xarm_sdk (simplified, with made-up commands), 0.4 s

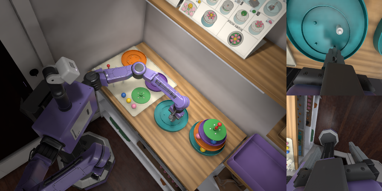R 370 -206 366, 0 0 -100, 0 -100 0, 94. L 608 326 64, -6 -11 -99, 88 -48 0, 15. Base. Camera 550 -382 1367, -13 52 -84, 93 36 8
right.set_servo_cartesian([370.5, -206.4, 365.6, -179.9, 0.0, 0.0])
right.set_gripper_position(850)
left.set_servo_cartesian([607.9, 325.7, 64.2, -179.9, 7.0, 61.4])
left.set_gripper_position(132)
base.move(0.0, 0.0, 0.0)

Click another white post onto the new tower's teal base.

right.set_servo_cartesian([370.5, -206.5, 365.6, -179.9, 0.0, 0.0])
left.set_servo_cartesian([607.5, 326.1, 50.4, -180.0, 6.9, 61.5])
left.set_gripper_position(0)
